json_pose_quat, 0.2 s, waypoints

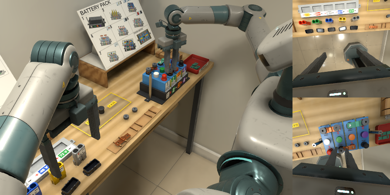R 544 -407 134, -1 0 -100, -40 -92 0, 31. L 451 287 292, 0 0 -100, 0 -100 0, 128. Base. Camera 81 565 803, 41 -67 -62, -85 -53 0
{"right": {"position": [0.544, -0.407, 0.134], "rotation": [0.001, -0.979, 0.205, 0.004], "gripper": 0.031}, "left": {"position": [0.451, 0.287, 0.292], "rotation": [0.000, 1.000, 0.000, -0.001], "gripper": 0.128}, "base": [0.000, 0.000, 0.000]}

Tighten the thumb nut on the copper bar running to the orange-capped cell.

{"right": {"rotation": [0.000, -0.876, 0.482, 0.003], "gripper": 0.003}}
